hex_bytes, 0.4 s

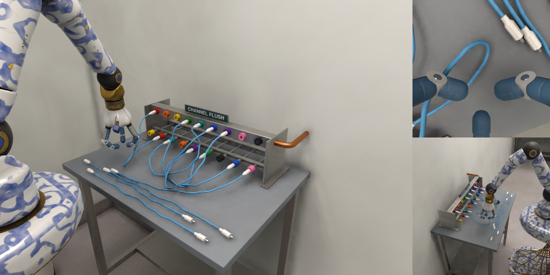R -295 431 896, 1 99 12, -96 -2 28, 29, tips 0 -22 133, 20 11 132, -20 11 133. Base. Camera 511, 0 41 91, 100 0 0

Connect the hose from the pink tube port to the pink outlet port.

A117E190381F94B588CC8800800800800800800800800800800800800
